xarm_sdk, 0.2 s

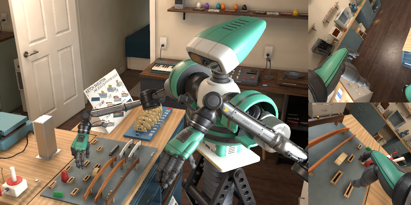R 460 -442 77, 1 0 -100, 60 80 0, 76, tips 15 2 125, 24 93 126, 6 92 125, -10 40 66, -21 39 60. L 370 335 486, -1 0 -100, -99 -16 1, 96, tips 15 12 123, 21 -106 124, 4 -106 125, -12 -107 122, -28 -104 102. Base. Camera 772 1052 1074, -38 -82 -42, -91 42 -1
right.set_servo_cartesian([459.9, -441.6, 77.4, 179.8, 0.5, 143.3])
right.set_gripper_position(672)
right.move_thumb(14.7, 1.6, 124.6)
right.move_index(23.9, 92.5, 125.8)
right.move_middle(6.3, 92.4, 125.2)
right.move_ring(-9.8, 39.8, 65.9)
right.move_little(-21.4, 39.2, 59.6)
left.set_servo_cartesian([370.2, 335.3, 485.8, 179.6, 0.2, -80.6])
left.set_gripper_position(850)
left.move_thumb(15.1, 12.1, 123.1)
left.move_index(21.1, -105.7, 124.2)
left.move_middle(4.0, -106.2, 125.3)
left.move_ring(-12.5, -106.9, 121.5)
left.move_little(-28.1, -104.4, 102.2)
base.move(0.0, 0.0, 0.0)

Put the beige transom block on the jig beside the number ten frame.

right.set_servo_cartesian([453.0, -432.7, 79.6, 179.8, 0.5, 142.3])
right.move_thumb(14.7, 1.7, 124.6)
right.move_index(23.8, 92.4, 125.7)
right.move_middle(6.3, 92.6, 125.2)
right.move_ring(-9.9, 40.6, 65.3)
right.move_little(-21.3, 39.3, 59.1)
left.set_servo_cartesian([369.9, 335.1, 485.9, 179.7, 0.1, -80.6])
base.move(-0.1, 0.0, 0.0)
